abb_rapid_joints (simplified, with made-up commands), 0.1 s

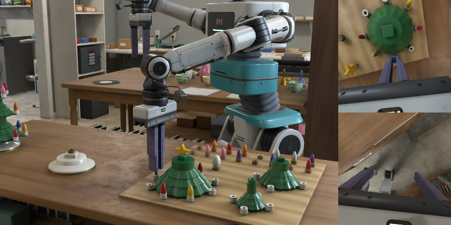R joints 114 44 -94 109 -69 97 -114, 404 -176 1032, 0 0 -100, 0 -100 0, 128. L joints 90 44 -111 46 -75 75 -57, 578 457 811, 0 0 -100, 84 54 0, 12. Torso joints 328. Base. Camera 955 1465 1203, -37 -90 -23, -92 38 0
T_ROB_R: MoveAbsJ [114.3,43.7,-93.5,109.2,-69.0,96.6,-113.7], v10, fine, tool0;
T_ROB_R: g_MoveTo 128.0;
T_ROB_L: MoveAbsJ [90.0,43.6,-111.5,46.4,-74.9,74.7,-56.5], v10, fine, tool0;
T_ROB_L: g_MoveTo 11.9;
Set_torso [327.7];
Set_base [0.0,0.0,0.0];

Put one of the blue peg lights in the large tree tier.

T_ROB_L: MoveAbsJ [88.5,43.2,-111.3,45.7,-74.9,73.4,-56.8], v100, fine, tool0;
T_ROB_L: g_MoveTo 8.0;
Set_base [-0.1,0.0,0.0];
